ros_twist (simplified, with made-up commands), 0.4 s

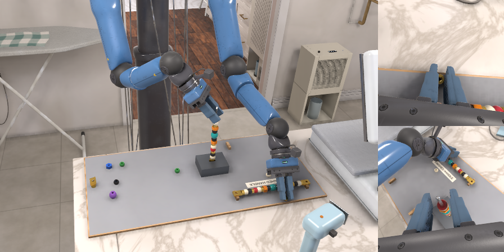R 509 96 233, 37 60 -71, 85 -53 0, 32. L 712 286 27, 71 -6 -70, -9 -100 0, 15. Base. Camera 1511 -282 921, -79 23 -57, 25 97 3

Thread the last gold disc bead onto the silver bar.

right_twist: {linear: {x: 0.000, y: -0.002, z: -0.002}, angular: {x: 0.00, y: 0.00, z: 0.00}}
right_gripper: {position: 0.032}
left_twist: {linear: {x: -0.008, y: -0.005, z: 0.037}, angular: {x: 0.00, y: 0.00, z: -0.07}}
left_gripper: {position: 0.010}
cmd_vel: {linear: {x: 0.000, y: 0.000}, angular: {z: 0.000}}
